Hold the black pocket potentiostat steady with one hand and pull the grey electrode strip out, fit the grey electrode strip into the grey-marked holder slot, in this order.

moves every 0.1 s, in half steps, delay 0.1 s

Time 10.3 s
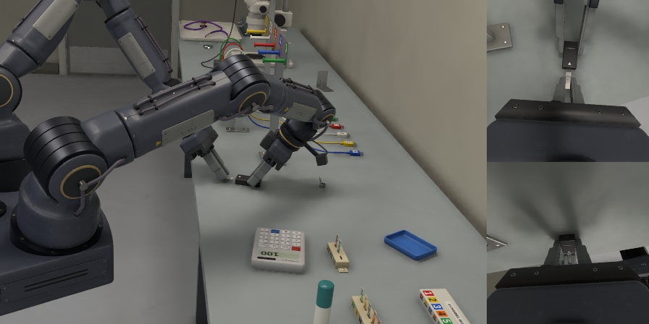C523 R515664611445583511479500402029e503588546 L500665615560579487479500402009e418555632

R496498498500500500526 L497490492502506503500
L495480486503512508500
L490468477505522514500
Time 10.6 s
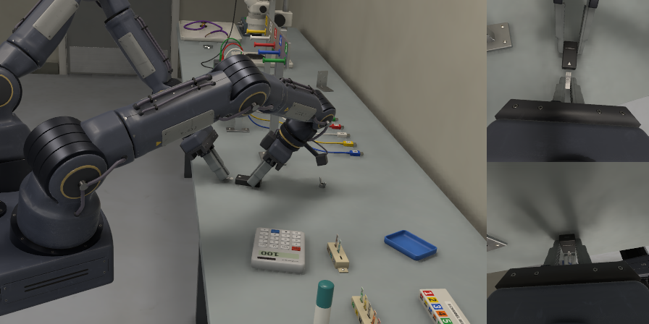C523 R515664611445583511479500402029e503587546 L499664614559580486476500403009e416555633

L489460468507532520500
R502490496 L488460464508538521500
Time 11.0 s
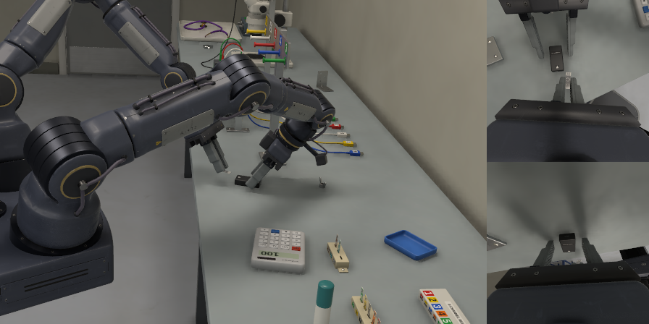C523 R515663611446583511479500402055e503586545 L497656608543588479455501410009e412558640

R514460455498494491500 L488476464513540520500
R522454439499492488500 L488480467516540521500
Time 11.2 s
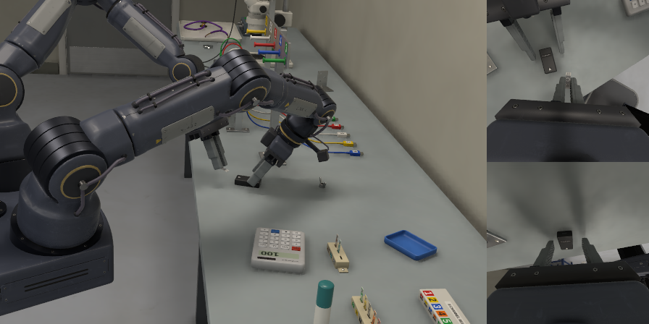C523 R516660607448585510481500402055e502581542 L496654604534591477443500418009e414559639

R525454426498490487500 L489482468517538520500
R527454420496488485500e498446447 L490484470519538518500
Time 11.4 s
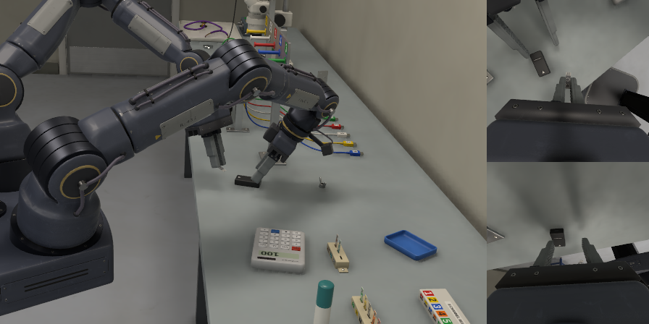C523 R519655601451587508484501401055e502574537 L495652601524595479432500427009e417559637

R527456420496488485500 L491486472518538517500
R527456420498488484500 L492488473519538516500
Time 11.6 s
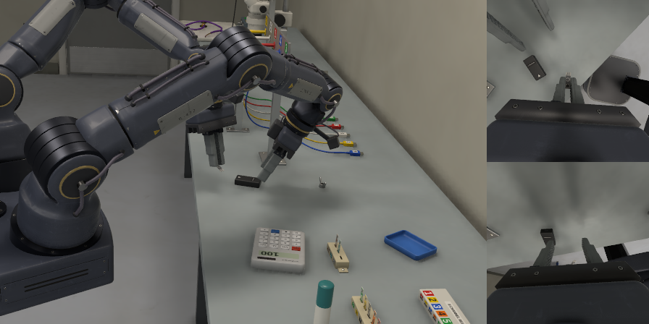C523 R522651593456589505488500401055e501569531 L494650598515597482423500436009e420559634

R529458418498488484500 L492490473521538514500
R529458418498488484500 L494490472523538510500e536506465
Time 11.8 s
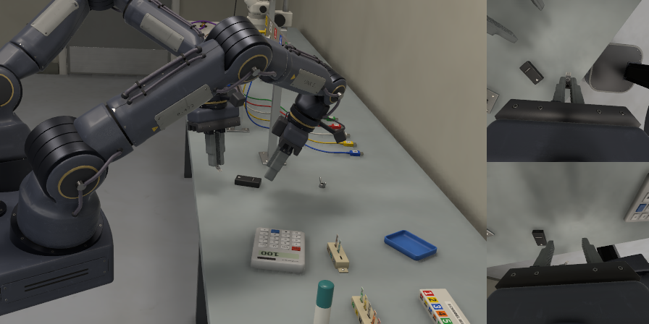C523 R525647584461592503492500400055e500563525 L494649596507599487415500448009e424560631

R528462421498490484500 L496490475522538509500
R528460421498490484500 L498492474523538508500
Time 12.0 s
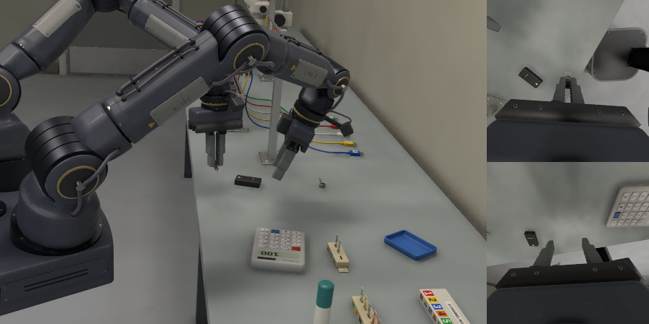C523 R528643576466594501496500400055e497558520 L493648593503600495408500460009e427560627

R528460421501488484500 L500492473525538506500
R529462418501488484500 L502494469525538506500
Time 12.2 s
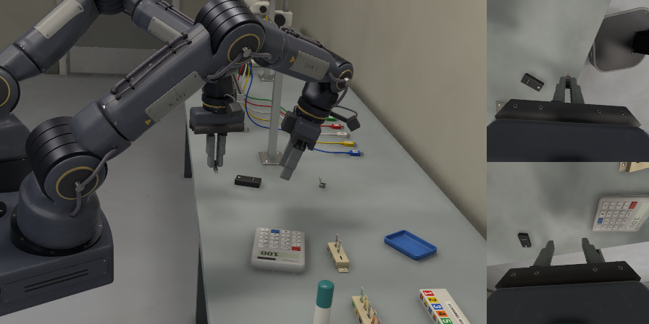C523 R531639568471596500500500400055e495554514 L493647590500600503404500473009e431560623

R529462418500488483500 L504492469524538505500
R526466428499490486500 L509494468524538502500
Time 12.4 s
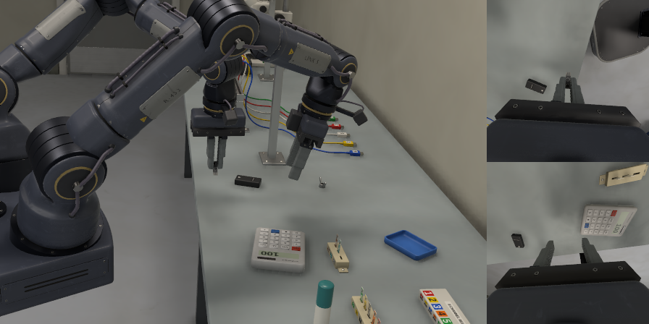C523 R535635560477597500504501400055e492550509 L494647587498599512401500486009e434560618

R522470439500492487500 L510494467524538499500
R515478456500494490500 L514496465523538498500
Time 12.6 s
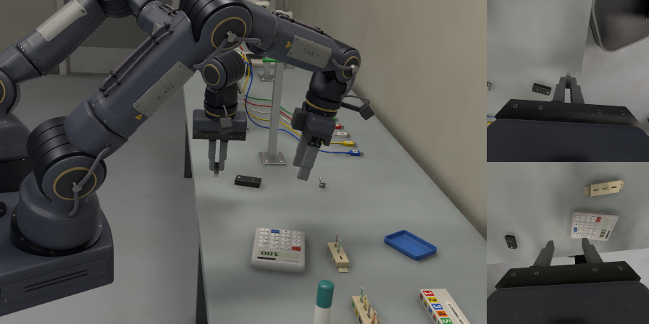C523 R537632552482598499508500400055e490548505 L495646584500598520400500500009e436560612

R508484471 L517496462523540498500
R502492486499498498500 L520498460524540495500
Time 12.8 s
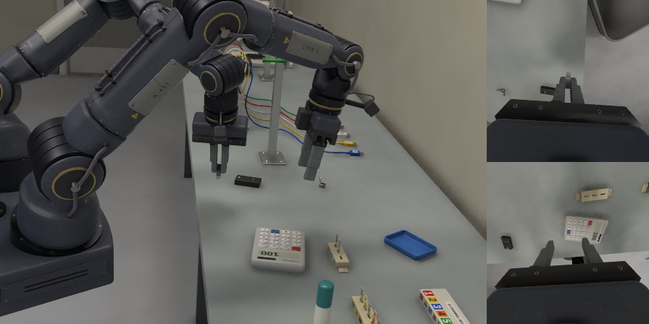C523 R539630548485599499510500400055e488547503 L497646580504596528401500514009e438560607

L523498458522540493500
L524498455521538492500
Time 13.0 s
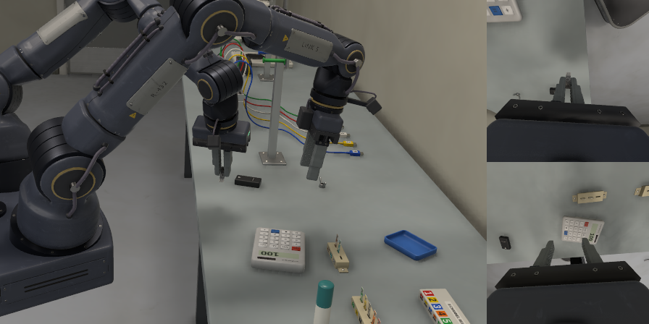C523 R539629547485599499510500401055e488546503 L499646576510593535404500527009e440560602

L528500451522540489500e518510451
L532502449522540489500
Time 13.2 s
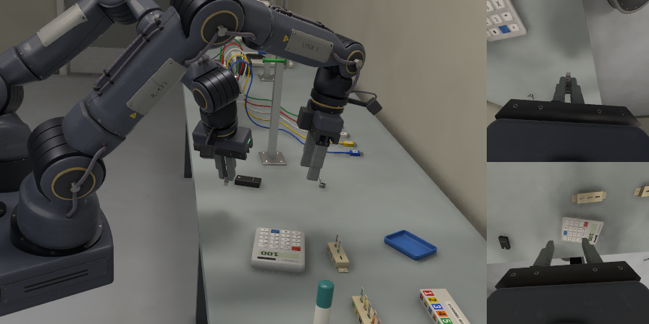C523 R539629547485599498510500401055e488546503 L502646571518590540409500541009e442560596

L535502446519540488500
L538502441518540487500
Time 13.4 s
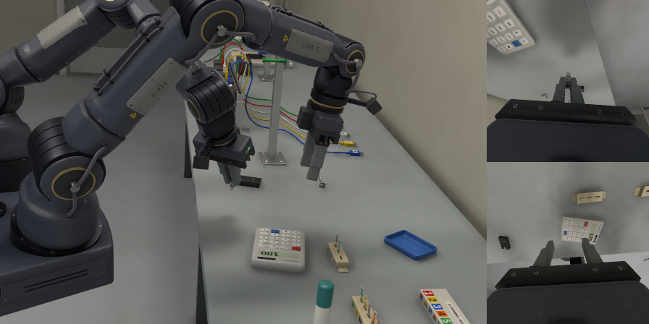C523 R539629547485599498510500401055e488546503 L506646565527586544415500553009e443562591

L540504440516540485500
L544504439515540484500
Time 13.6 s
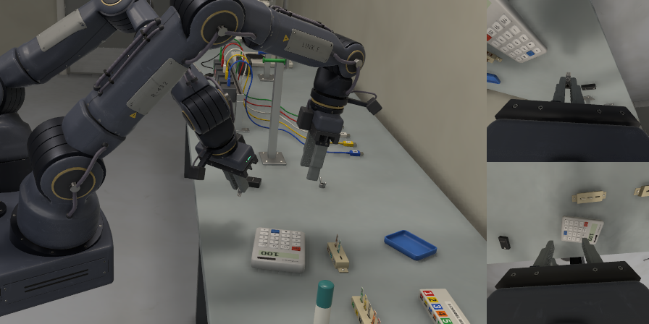C523 R539629547485599498510500401055e488546503 L510647559537582544424500565009e444563586

L546506438512540483500
L551506434512542483500
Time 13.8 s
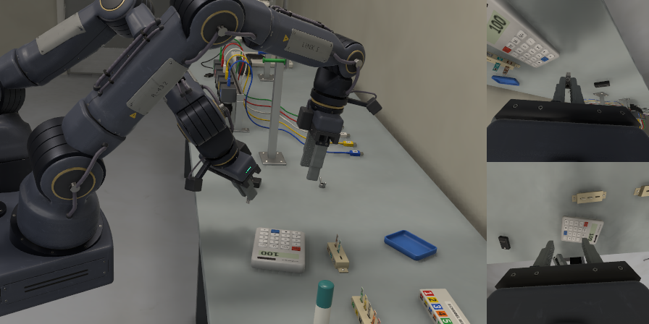C523 R539629547485599498510500401055e488546503 L515647553548577542434500575009e445564581

L554508432511544484500e513526468
L560508433508542484500e516532475
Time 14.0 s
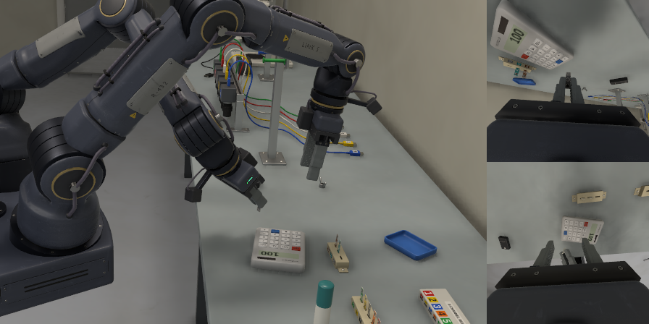C523 R539629547485599498510500401055e488547503 L520648546558572538446499584009e446567577

L567508430505542484500
L568510431504540485500
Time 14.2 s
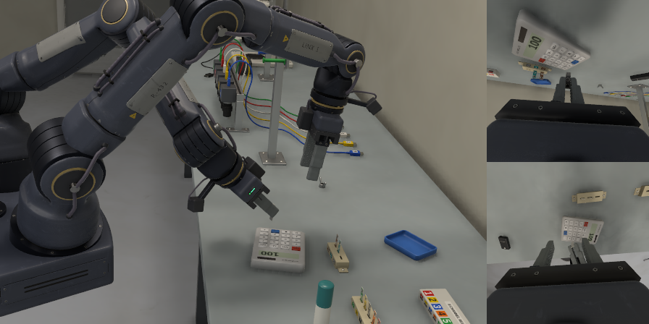C523 R539629547485599498510500401055e488547503 L527650539566568530459499591009e448570575

L565510436503538488500
L558510447501532492500
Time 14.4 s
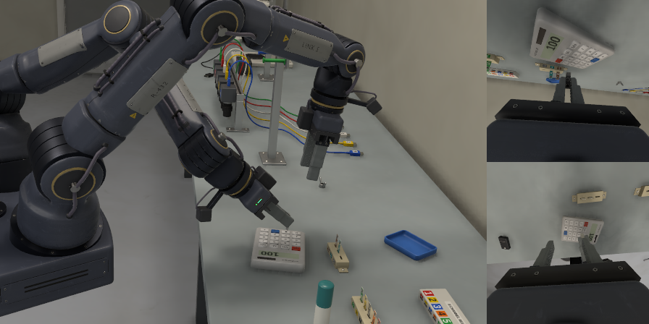C523 R539629547485599498510500401055e488547503 L534651532573565522472500596009e450574572

L547506460499524496500
L532504473499516496500
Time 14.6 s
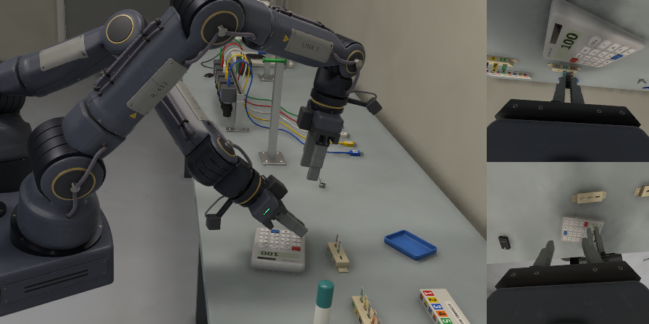C523 R539629547485599498510500401055e488547503 L540652527577563514482499598009e451578570

L521502484498510497500
L508500494499506498500
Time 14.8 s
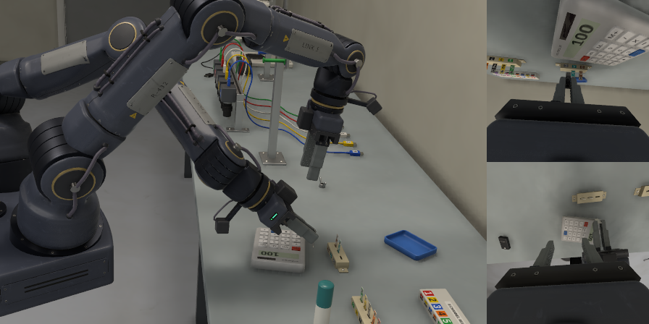C523 R539629547485599498510500401055e488546503 L543653524578562510487499599009e452579569

hold
hold
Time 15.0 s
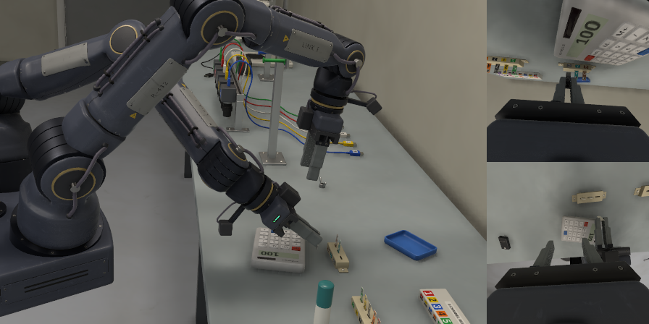C523 R539629547485599498510500401055e488546503 L544653523578562509489500599009e452579570

hold
hold
hold
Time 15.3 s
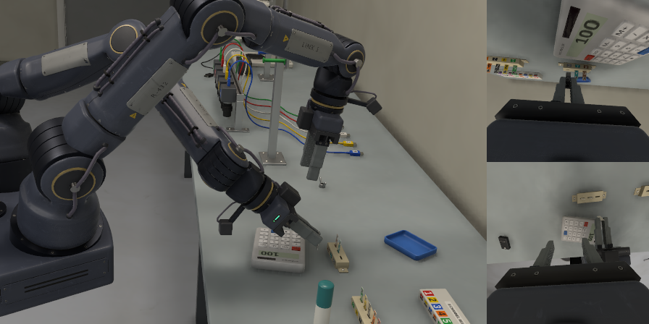C523 R539629547485599498510500401055e488546503 L544653524578562509489500599009e452579570

hold
R497498502
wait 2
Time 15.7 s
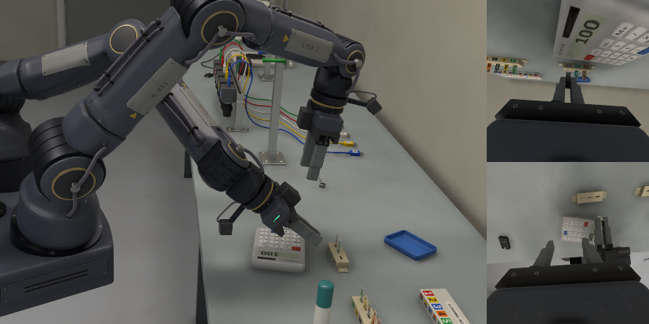C523 R539629547485599498510500401055e488547503 L544653524578562509489500599009e452579570

hold
L507498502
L519496506
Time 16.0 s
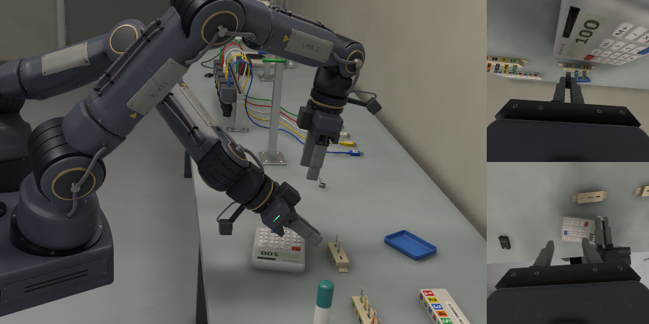C523 R539629547485599498510500401055e488547503 L545653524578562509489500599009e452580570

L533496508
L543498508
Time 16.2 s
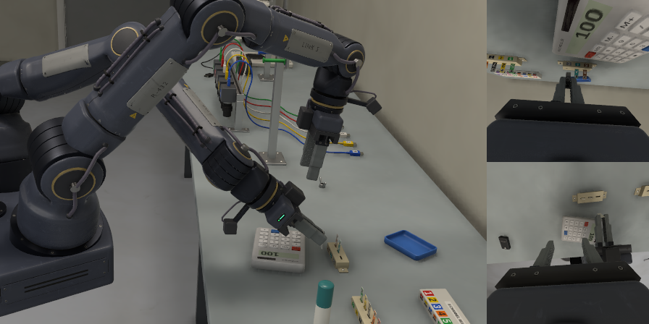C523 R539629547485599498510500401055e488547503 L548652524578562509489500599009e453582570

L545502506
L536506505
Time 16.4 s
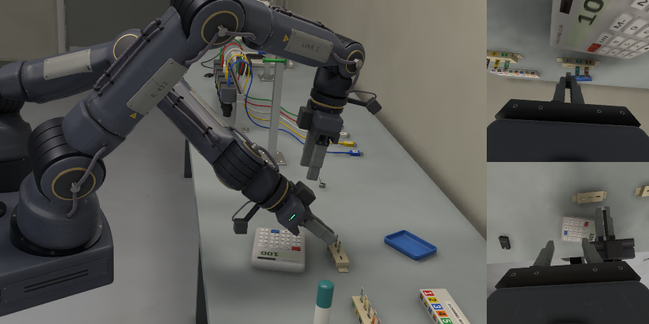C523 R539629547485599498510500401055e488547503 L553653525578562509489500599009e454586569

L521514504
L507518502e507526500
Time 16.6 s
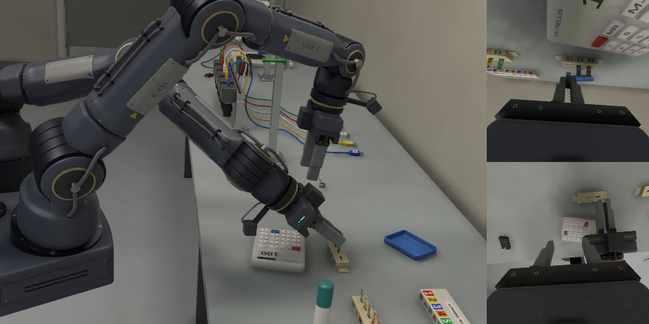C523 R539629547485599498510500401055e488547503 L556654525578562509489500599009e455589568

L498516501
L497510500
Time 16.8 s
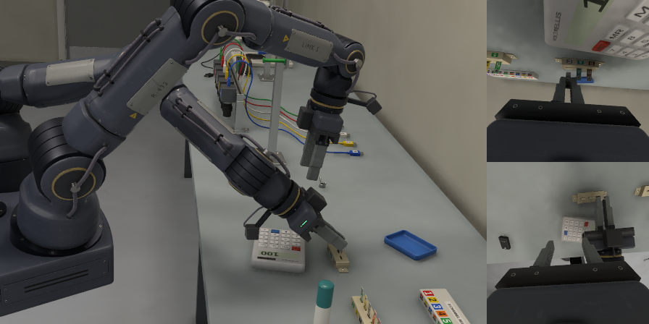C523 R539629547485599498510500401055e488546503 L556656526578562509489500599009e455591568

hold
hold
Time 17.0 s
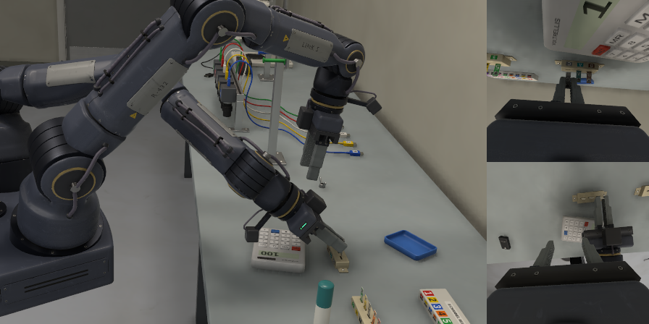C523 R539629547485599498510500401055e488546503 L556657525578562509489500599009e455591568

L497498502500498500500
L497498502
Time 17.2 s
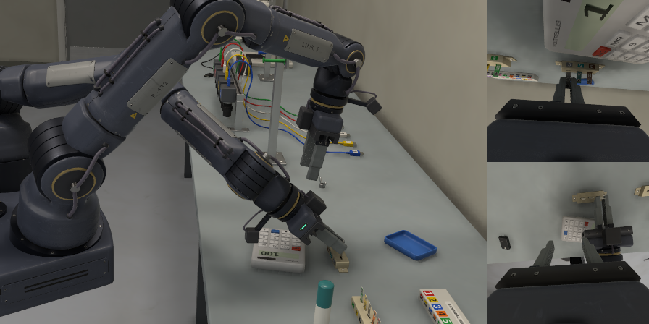C523 R539629547485599498510500401055e488546503 L556657525578562509489500599009e455591568

hold
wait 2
L498500501
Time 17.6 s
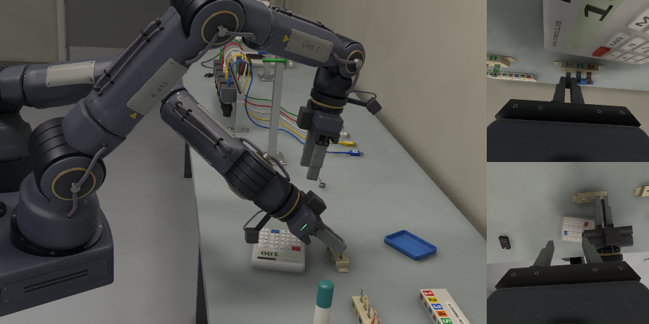C523 R539629547485599498510500401055e488547503 L556657526578562509488500599009e455591568

L498502501
L496504501
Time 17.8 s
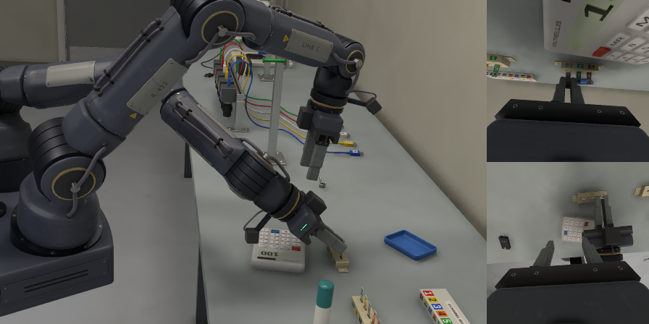C523 R539629547485599498510500401055e488547503 L556658526578562509488500599009e455592568

L496502501
L497502500
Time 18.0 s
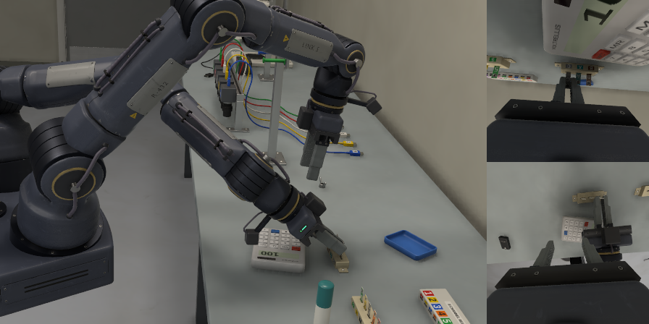C523 R539629547485599498510500401055e488547503 L556658526578562509488500599009e455592568

L498506501
L497508500
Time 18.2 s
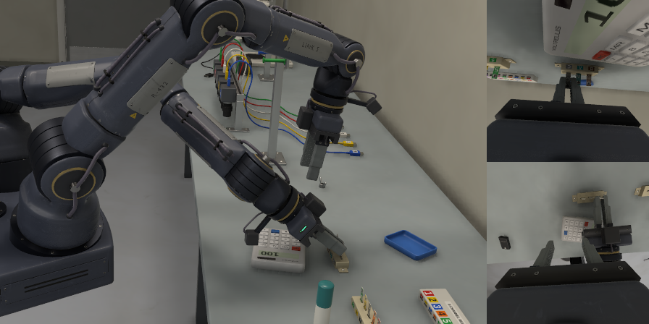C523 R539629547485599498510500401055e488547503 L556659525578562509488500599009e455592567

L496508501
L496504501
